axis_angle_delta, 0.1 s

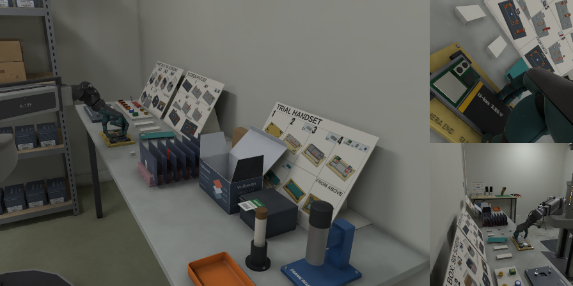R 450 451 836, 8 -20 -98, 95 32 1, 58, tips 15 9 123, 23 82 123, 6 83 123, -8 28 67, -17 30 59. Base. Camera 645 -1088 1345, 16 92 -35, 99 -16 2

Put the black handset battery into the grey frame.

position: 0.0 0.0 0.0; rotation: -0.46 0.89 0.00 0.2; gripper: 6.9; thumb: 0.0 -0.4 0.0; index: 0.1 0.9 0.0; middle: 0.0 0.5 0.0; ring: -0.1 0.2 0.5; little: 0.0 -0.1 0.5
